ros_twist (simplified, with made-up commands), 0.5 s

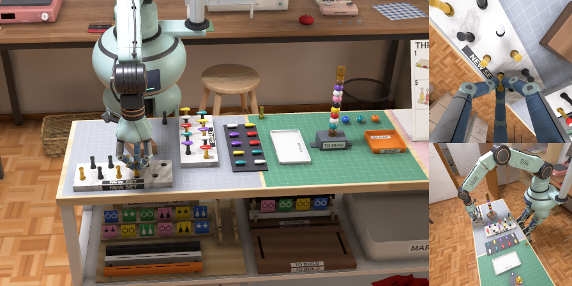R 612 7 62, -1 -1 -100, -42 91 0, 3, tips 0 -10 146, 9 5 146, -7 4 146. Base. Camera 1926 93 965, -84 8 -54, 8 100 1

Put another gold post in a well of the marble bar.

twist: {linear: {x: -0.001, y: 0.002, z: -0.016}, angular: {x: 0.00, y: 0.00, z: 0.00}}
gripper: {position: 0.004}
thumb: {thumb_x: 0.000, thumb_y: 0.000, thumb_z: 0.000}
index: {index_x: 0.000, index_y: 0.000, index_z: 0.000}
middle: {middle_x: 0.000, middle_y: 0.001, middle_z: 0.002}
cmd_vel: {linear: {x: 0.000, y: 0.000}, angular: {z: 0.000}}
